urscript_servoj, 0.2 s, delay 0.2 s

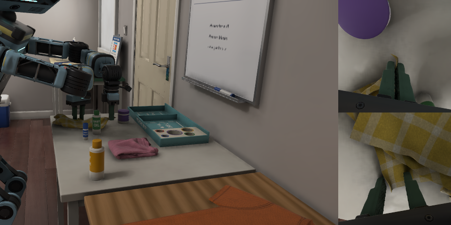R joints 101 7 -94 98 75 -87 143, 392 45 793, -3 -1 -100, -76 -64 3, 30. L joints 113 0 -100 68 -91 78 -107, 540 -47 825, 1 -2 -100, 10 -99 2, 3. Torso joints 394. Base. Camera 390 -1451 1248, 28 92 -26, 96 -27 7
servoj([1.7701, 0.1137, -1.6439, 1.7146, 1.3074, -1.5175, 2.4885]) # right
rq_move(186) # right
servoj([1.9714, 0.0046, -1.7411, 1.1785, -1.5838, 1.3649, -1.8594]) # left
rq_move(247) # left
set_torso([0.394])
set_base([0.000, 0.000, 0.0000])

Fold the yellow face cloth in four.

servoj([1.7641, 0.1247, -1.6485, 1.7345, 1.2946, -1.5099, 2.4985]) # right
rq_move(206) # right
servoj([1.9719, 0.0041, -1.7408, 1.1774, -1.5835, 1.3655, -1.8600]) # left
rq_move(255) # left
set_base([0.000, 0.000, 0.0001])
